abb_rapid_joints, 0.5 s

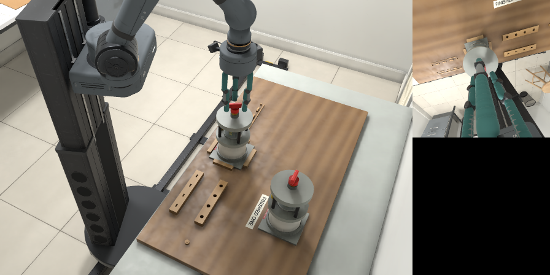R joints 63 -77 22 118 -12 46 -6, 441 -63 237, 1 0 -100, 14 -99 0, 46. Torso joints 908. Base. Camera 482 -1013 1070, -9 69 -72, 99 13 0
MoveAbsJ [63.2,-77.0,21.9,117.9,-11.9,46.3,-6.4], vmax, fine, tool0;
g_MoveTo 45.7;
Set_torso [907.7];
Set_base [0.0,0.0,0.0];

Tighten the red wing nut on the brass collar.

MoveAbsJ [61.4,-75.2,21.5,118.7,-12.5,46.4,-71.5], vmax, fine, tool0;
Set_base [-0.1,-0.2,0.0];
